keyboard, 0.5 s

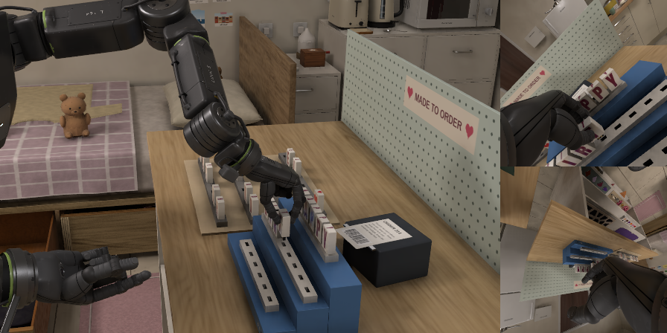R -131 402 649, 96 -25 13, 9 71 70, 29, tips 12 11 104, 12 68 105, 5 37 62, -9 34 56, -18 33 50. L 63 499 985, 15 99 3, -97 15 -20, 10, tips 12 -26 104, 20 -48 106, 5 -49 105, -8 -35 47, -18 -35 43. Base. Camera 627, 0 38 92, 100 -1 0

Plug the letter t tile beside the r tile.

L> f5 w2 k1 x10
